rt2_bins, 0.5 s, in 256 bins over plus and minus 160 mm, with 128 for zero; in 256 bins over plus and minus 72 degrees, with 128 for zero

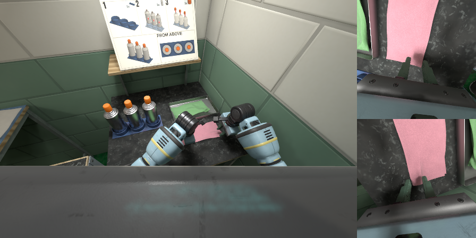R 466 -238 50, 18 14 -97, 95 23 21, 30. L 421 -46 50, 22 -5 -97, -95 -23 -20, 30. Base. Camera 85 0 637, 63 0 -78, 0 -100 0

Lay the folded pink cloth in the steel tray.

0 115 125 119 127 132 128 186 116 125 118 127 131 128 184 128 128 128
